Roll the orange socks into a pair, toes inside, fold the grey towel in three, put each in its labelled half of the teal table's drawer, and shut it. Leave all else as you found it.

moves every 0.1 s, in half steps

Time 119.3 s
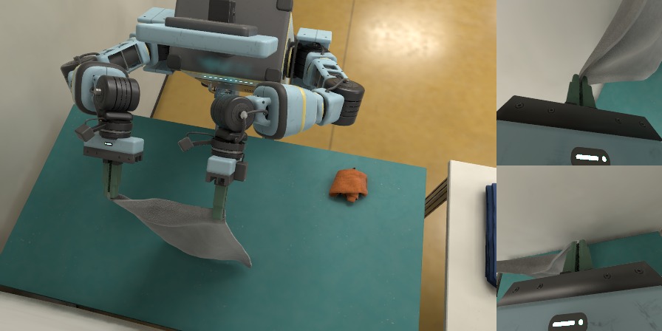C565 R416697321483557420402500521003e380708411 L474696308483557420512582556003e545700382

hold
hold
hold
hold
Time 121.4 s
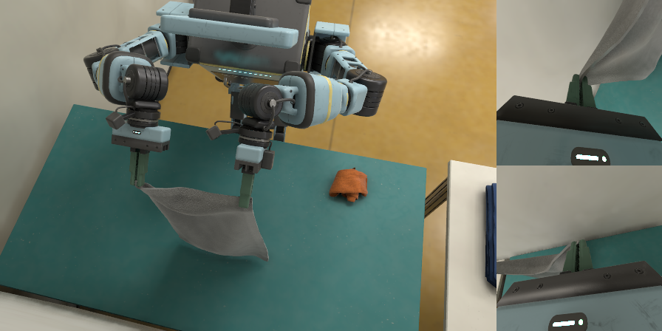C565 R432697328483558420402500522003e397708418 L490696315483557420512582556003e560700389

B475534500
B476533500
B479530500
B482526499
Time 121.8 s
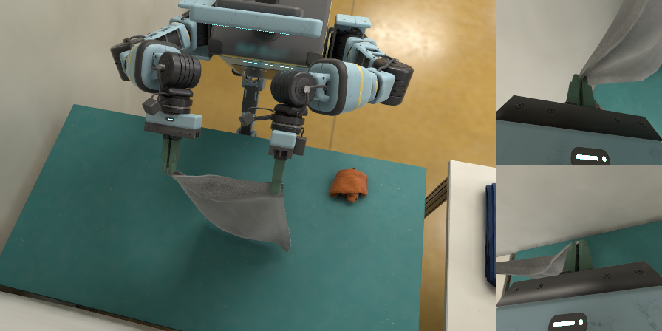C565 R448696335482557420402500522003e413708425 L506696322483557420512582556003e576700396

B486520499
B490514500
B495507500
L496500499
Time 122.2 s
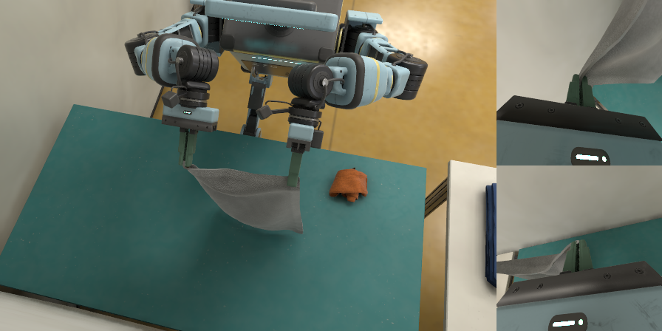C565 R456696338482557420402500522003e420708428 L514696325483557420512582556003e584701399

hold
hold
hold
hold
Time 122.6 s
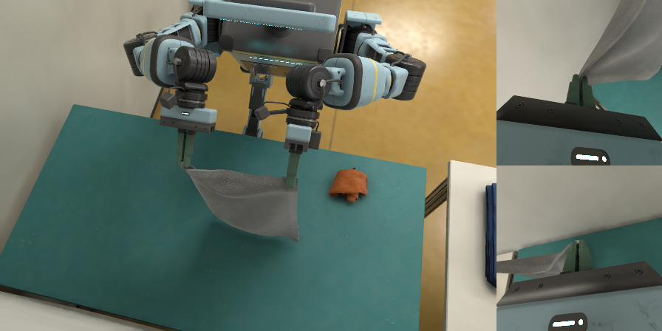C565 R454697338482558420402501522003e420708428 L512696325483557420512582556003e583700399

hold
hold
hold
hold
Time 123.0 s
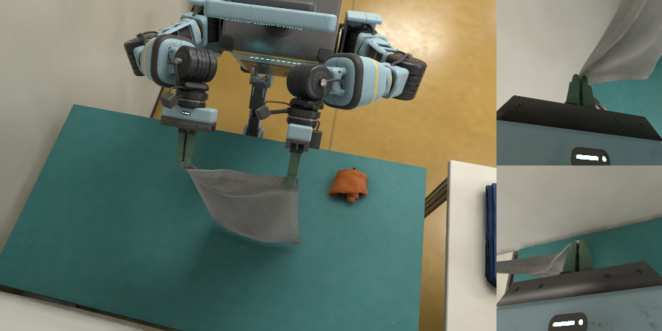C565 R455697338482558420402500522003e420708428 L513696325483557420512582556003e583700399

hold
hold
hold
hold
